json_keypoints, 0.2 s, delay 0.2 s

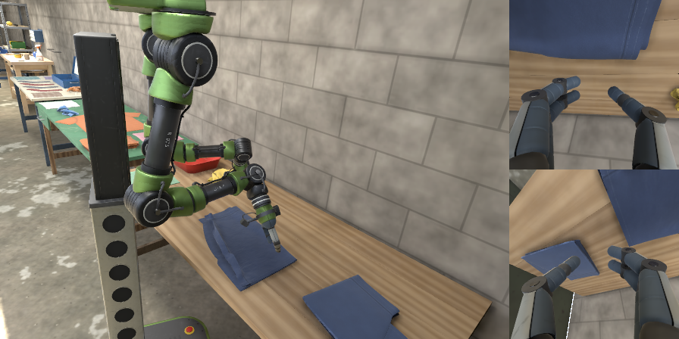R 369 -241 200, 33 -9 -94, 15 99 -4, 40, tips 0 -29 146, 12 28 147, -12 28 147. L 436 206 178, 30 -1 -95, -17 98 -6, 40, tips 0 29 145, 12 -28 147, -12 -28 147. Base. Camera -70 -1042 850, 36 84 -39, 93 -37 7
{"right": {"points": [328.9, -230.1, 313.1, 364.4, -270.4, 201.7, 373.3, -211.1, 199.3], "thumb": [0.0, -29.3, 145.5], "index": [11.5, 27.6, 146.8], "middle": [-11.5, 27.9, 146.8]}, "left": {"points": [399.0, 207.6, 292.6, 430.6, 236.0, 176.4, 440.6, 176.8, 180.2], "thumb": [0.0, 29.2, 145.5], "index": [11.5, -28.0, 146.9], "middle": [-11.5, -28.1, 146.8]}, "base": [0.0, 0.0, 0.000]}

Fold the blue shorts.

{"right": {"points": [335.0, -234.3, 301.2, 366.8, -273.9, 188.4, 391.1, -219.0, 192.0], "thumb": [0.0, -29.4, 145.5], "index": [11.5, 27.7, 146.8], "middle": [-11.5, 28.4, 146.8]}, "left": {"points": [403.6, 190.4, 279.0, 429.8, 215.6, 160.7, 457.2, 163.1, 170.9], "thumb": [0.0, 29.3, 145.4], "index": [11.5, -28.1, 146.9], "middle": [-11.5, -28.2, 146.7]}, "base": [0.1, 0.1, 0.000]}
